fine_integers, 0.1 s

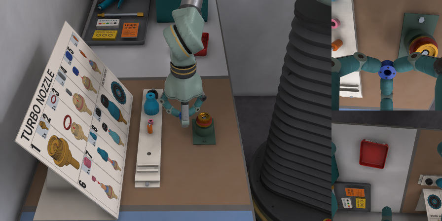R 445 81 1057, 0 0 -100, 0 100 0, 142, tips 0 -82 147, 71 41 147, -71 41 147. L 380 475 850, 0 1 -100, -50 -87 -1, 19, tips 0 18 132, 15 -8 132, -14 -8 132. Base. Camera 79 1107 1526, 36 -64 -68, -89 -46 -4
44548,8100,105697,-31,-31383,17,14210,0,-8182,14668,7071,4081,14674,-7070,4079,14674,38037,47509,85017,-30293,8090,-25,1878,0,1842,13205,1495,-815,13186,-1446,-839,13177,0,0,0

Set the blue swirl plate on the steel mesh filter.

44567,8142,105672,-30,-31394,15,14210,0,-8180,14669,7068,4079,14675,-7068,4079,14675,34721,44321,85665,-30359,8081,62,413,0,1545,13041,1039,-581,12922,-1017,-581,12919,-3,-4,-2
